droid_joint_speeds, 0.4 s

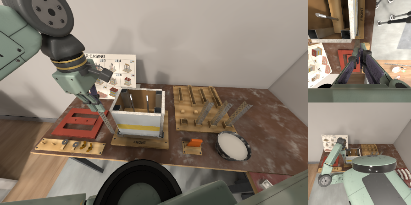R joints -87 112 50 121 49 108 63, 510 89 261, 1 1 -100, -93 37 0, 1. Torso joints 611. Base. Head -17 47. Camera 232 -24 528, 65 -20 -73, -30 -95 0

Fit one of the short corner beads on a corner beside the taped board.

[0.10, 0.02, 0.08, 0.08, 0.02, -0.12, -0.13, 1.00, 0.000, 0.000, 0.000, 0.000, 0.00, 0.00]
